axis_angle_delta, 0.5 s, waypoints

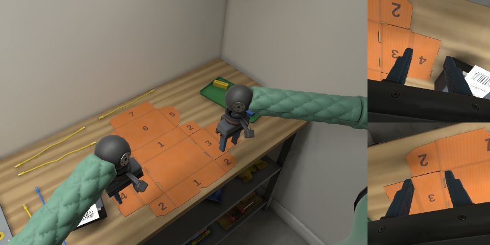R 537 -458 105, 1 6 -100, 14 99 6, 50. L 625 -79 127, -1 -6 -100, 14 99 -6, 50. Base. Camera 184 149 920, 48 -51 -72, -72 -69 1

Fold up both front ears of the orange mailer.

right position: -0.4 -2.6 -5.9; rotation: 0.18 0.24 -0.95 0.4
left position: -4.1 -6.7 -7.9; rotation: -0.79 0.19 -0.59 0.4
